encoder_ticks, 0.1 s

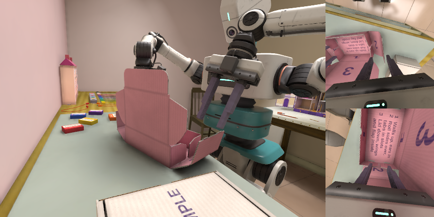R joints 124 26 -123 95 -61 73 -44, 471 -130 888, 1 0 -100, 98 17 1, 57. L joints 123 50 -99 127 -82 80 -92, 415 158 959, 35 -9 -93, -18 97 -16, 50. Torso joints 250. Base. Camera 767 433 1072, -56 -80 -21, -82 56 6
3455,2342,651,3134,1357,2874,1552,57,3444,2618,918,3488,1115,2962,1007,50,250,0,0,2048

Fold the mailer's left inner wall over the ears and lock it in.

3441,2339,645,3129,1355,2868,1548,58,3403,2776,936,3467,1200,2949,834,50,249,0,0,2048
